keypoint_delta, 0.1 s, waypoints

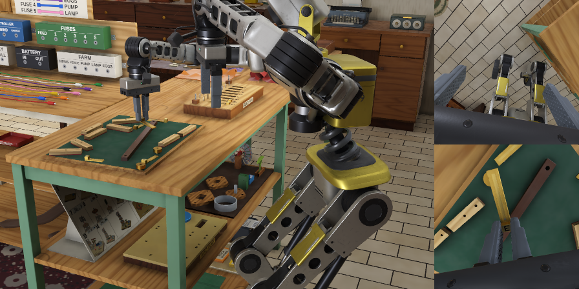R -225 500 1575, 2 100 -4, -82 -1 -58, 13. L -13 331 1206, 0 100 0, -21 0 98, 110. Base. Camera 1371, 0 35 94, 100 -1 0

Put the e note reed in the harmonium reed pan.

R573501610489499478503500517 L500500500500500500500500500 B500500500
